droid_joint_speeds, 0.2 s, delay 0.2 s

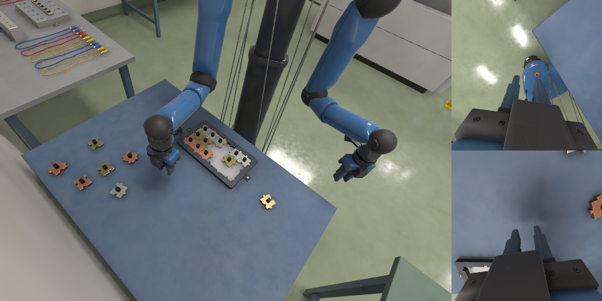R joints 9 5 103 0 -108 8, 456 -273 67, -1 1 -100, -29 -96 0, 28. L joints 31 -9 122 0 -113 -17, 327 364 88, 0 0 -100, 24 -97 0, 28. Torso joints 762. Base. Camera 834 -70 791, -58 -2 -81, -20 97 12

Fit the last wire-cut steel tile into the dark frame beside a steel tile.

[0.31, 0.51, -0.70, -0.03, 0.17, -0.51, 0.71, 0.00, 0.00, 0.00, 0.00, 0.00, 0.00, 0.71, 0.000, 0.000, 0.000, 0.00]
